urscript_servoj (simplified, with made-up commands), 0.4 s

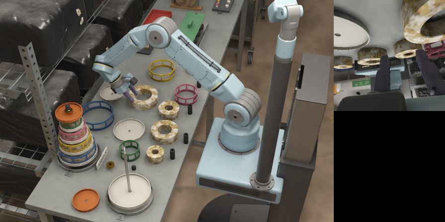R joints 14 52 11 84 -40 95 -27, 541 -79 88, -56 0 -83, 0 -100 0, 38. Torso joints 514. Base. Camera -85 1289 1382, 24 -70 -68, -95 -30 -3
servoj([0.2516, 0.9015, 0.1981, 1.4703, -0.7058, 1.6643, -0.4793])
rq_move(120)
set_torso([0.514])
set_base([0.000, 0.000, 0.0000])

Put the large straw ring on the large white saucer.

servoj([0.2739, 0.9463, 0.1762, 1.3960, -0.7392, 1.7085, -0.5433])
set_base([0.000, 0.000, 0.0001])
